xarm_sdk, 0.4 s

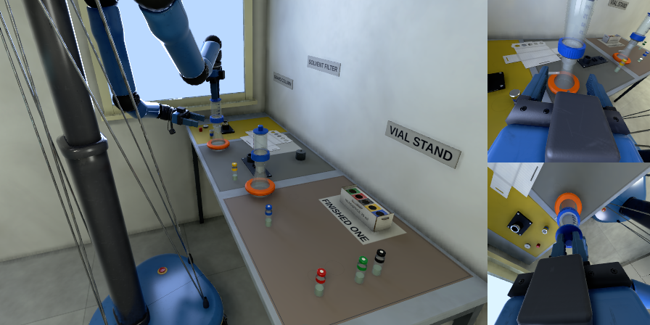R 493 202 1069, 0 0 -100, -78 -63 0, 17. L 436 276 939, 61 -78 -18, -79 -62 0, 76. Base. Camera -238 -962 1419, 54 71 -46, 79 -61 -2
right.set_servo_cartesian([493.3, 201.6, 1069.0, 179.9, 0.3, -50.8])
right.set_gripper_position(150)
left.set_servo_cartesian([435.8, 275.8, 939.4, 179.1, -79.6, -51.1])
left.set_gripper_position(690)
base.move(0.0, 0.0, 0.0)

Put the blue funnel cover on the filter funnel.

right.set_servo_cartesian([492.5, 201.8, 1065.4, 180.0, 0.3, -50.8])
right.set_gripper_position(322)
left.set_servo_cartesian([435.6, 275.7, 939.4, 179.2, -79.7, -51.2])
base.move(0.1, 0.0, 0.0)
